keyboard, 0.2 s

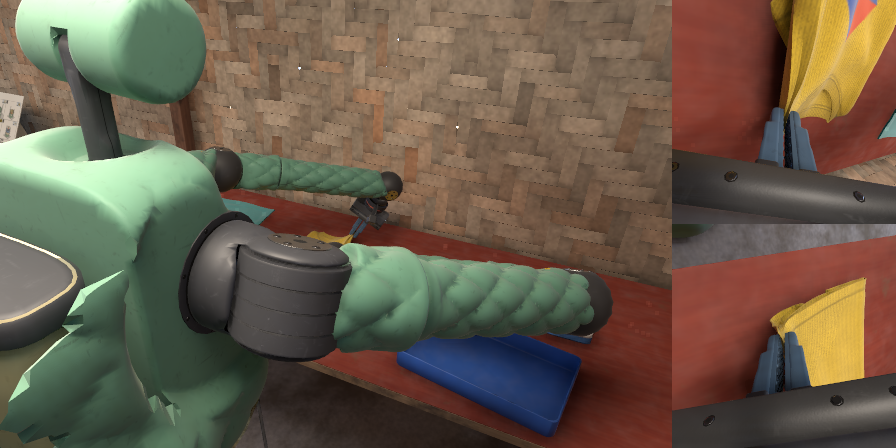R -98 812 988, -45 87 19, -80 -49 33, 4. L 62 812 1389, -45 87 19, -81 -49 33, 4. Base. Camera 1644, 0 49 87, 100 0 0

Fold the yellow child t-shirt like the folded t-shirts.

R> d9 f9 s4 z2 L> d9 f9 s4 i1 j1 x4
